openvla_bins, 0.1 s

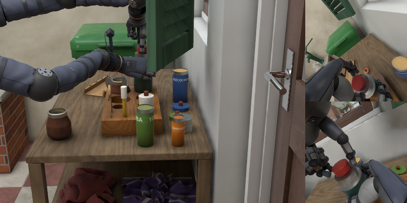R -37 -131 1618, 21 11 97, 97 7 -22, 64, tips 15 7 125, 21 86 125, 5 86 125, -13 86 122, -27 82 109. L -41 -204 1594, 1 94 35, 5 35 -94, 52, tips 15 -13 124, 23 -80 126, 6 -80 125, -10 -40 66, -21 -39 59. Base. Camera 1321, -1 -94 -35

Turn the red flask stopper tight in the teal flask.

128 128 128 128 128 128 130 128 128 128 128 128 128 127 128 128 129 127 127 128 128 128 128 128 128 128 128 128 133 128 126 128 128 130 128 128 130 128 128 128 128 128 128 128 128 128 128
